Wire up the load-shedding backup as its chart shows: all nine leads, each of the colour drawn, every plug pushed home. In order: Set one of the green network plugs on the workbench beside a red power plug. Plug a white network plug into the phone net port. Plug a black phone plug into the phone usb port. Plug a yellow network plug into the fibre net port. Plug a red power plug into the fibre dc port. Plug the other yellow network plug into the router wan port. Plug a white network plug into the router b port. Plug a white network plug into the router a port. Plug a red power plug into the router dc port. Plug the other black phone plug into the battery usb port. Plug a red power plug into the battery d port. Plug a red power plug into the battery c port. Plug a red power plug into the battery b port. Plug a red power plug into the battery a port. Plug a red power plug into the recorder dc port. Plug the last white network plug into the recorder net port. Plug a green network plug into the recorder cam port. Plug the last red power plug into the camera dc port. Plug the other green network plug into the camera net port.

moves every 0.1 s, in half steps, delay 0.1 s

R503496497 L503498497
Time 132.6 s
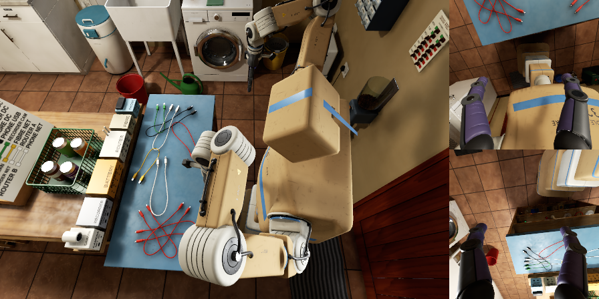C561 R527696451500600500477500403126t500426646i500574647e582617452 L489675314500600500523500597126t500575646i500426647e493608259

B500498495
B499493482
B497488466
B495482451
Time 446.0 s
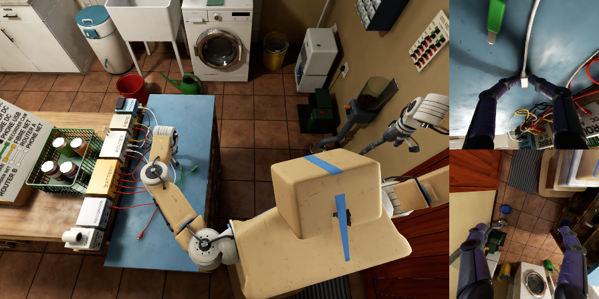C561 R646702358500600500403500476126t500426646i500574647e672625310 L420764384471595516421486440012t500514646i500486646e438682323

Lt500497500
Lt500494497i500509496
Lt500487493i500519490
Lt500481490i500527485
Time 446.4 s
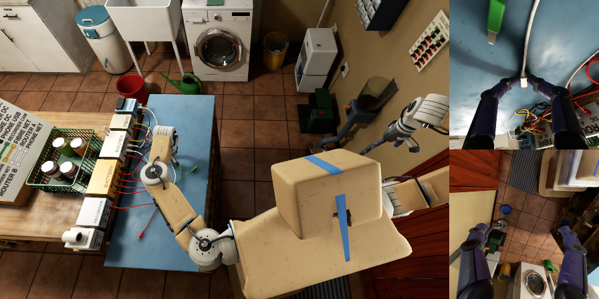C561 R646702358500600500403500476126t500426646i500574647e672625310 L420764384471595516421486440008t500512646i500488646e438682323

Lt500488494i500518491
Lt500494497i500510496
hold
Lt500493497
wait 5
L500480494t500490496i500514494
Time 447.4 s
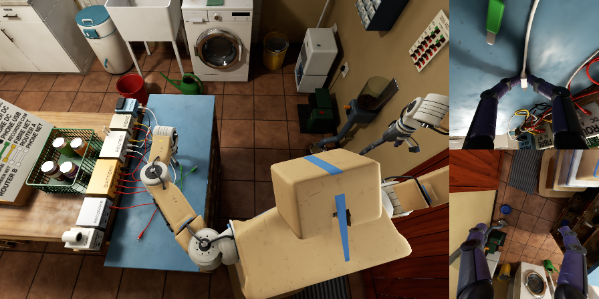C561 R646702358500600500403500476126t500426646i500574647e672625310 L420764384471595516421486440007t500512645i500488646e438682323

L498458496501498498500
L495430496504492495500t500489496i500515493
L494408495508484491500e484438488
L488388492516474485500t500488495i500517492e477416477
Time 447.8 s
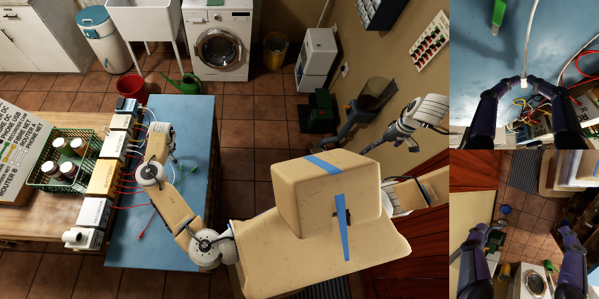C561 R646702358500600500403500476126t500426646i500574647e672625310 L419754384473595517423489437007t500511645i500488646e436678321

L482376487520464480500t500486494i500521490e472410465
L477374477524458476500t500484492i500524487e465418446
L472382462528456477500t500481490i500527485e454428422
L463420427535454478500t500479489i500530482e430456377
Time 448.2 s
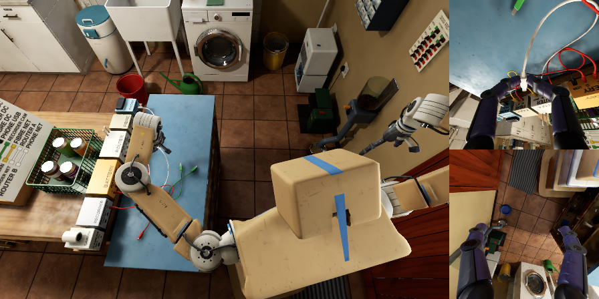C561 R646703358500600500403500476126t500426646i500574647e672625310 L416728381481594527443511419006t500511645i500488646e428660312

L458466396538456478500t500477487i500533479e419502341
L457506380536462481500
L458528375534468485500i500533480
L460538379533472489500t500478488
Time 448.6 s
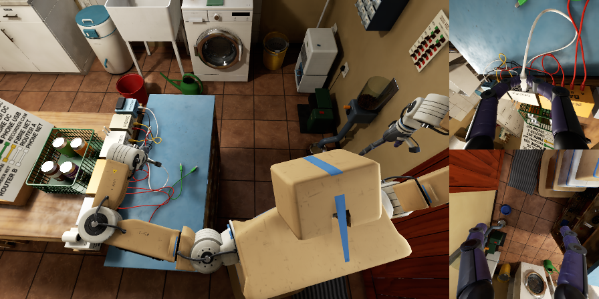C561 R645702358500600500403500476126t500426646i500574647e672625310 L407723360482587546472540413005t500510645i500488645e413659281

L460540382535474491500
L458544381538476490500t500483492i500526486
L458548381540480487500t500489495i500518492e578602321
L453552384547486486500i500519491e609606340
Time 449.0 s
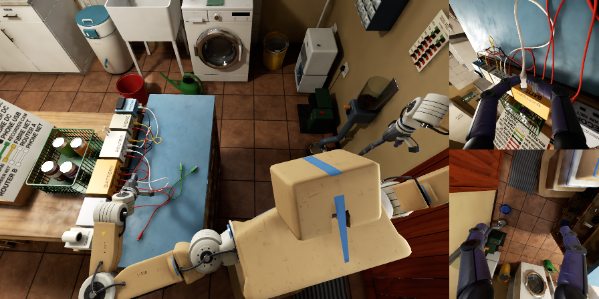C561 R645702358500600500403500476126t500426646i500574647e672624310 L398732336478574564491564423006t500511645i500488645e414679242

L450558390553492485500t500486493i500523489e621600374
L447564397556494485500t500483491i500526486e611592422
L446564413559494485500t500481490i500529484
L448560441557494489500t500479489i500532481
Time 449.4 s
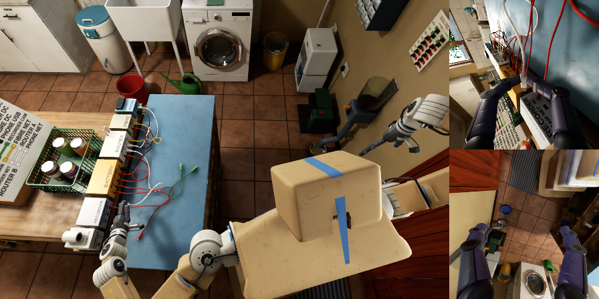C561 R645702358500600500403500476126t500426646i500574647e672625310 L387744314481548586505588452006t500511645i500488645e437700215

L451550471551496494500t500481490i500529483
L463536491540496497500t500479489i500532481
L473524498528496498500t500480489i500530482
L487510499514498499500t500486494i500522489
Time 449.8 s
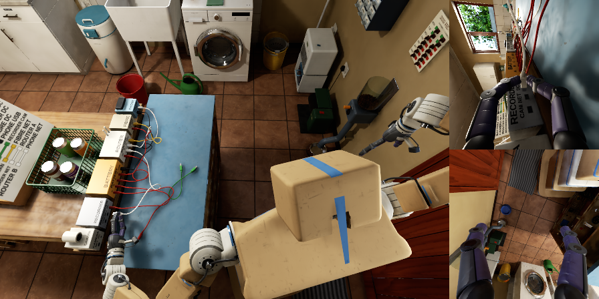C561 R645702358500600500403500476126t500426646i500574647e672624310 L377754309479517596510598485005t500511645i500488645e442714221

L497500500t500491496i500515493
L501498498500498500500
hold
hold
